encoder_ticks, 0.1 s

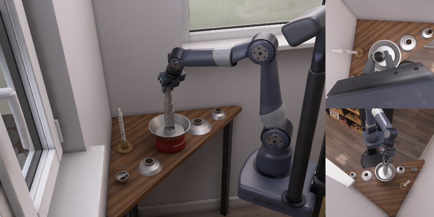R joints -6 18 80 -21 59 46, 567 -16 319, 42 -27 -87, -54 -84 0, 29. Torso joints 542. Camera -154 1199 1102, 45 -72 -53, -87 -49 -6
1979,2258,2958,1805,2721,2571,29,542

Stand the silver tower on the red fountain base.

1979,2268,2981,1798,2692,2586,0,542
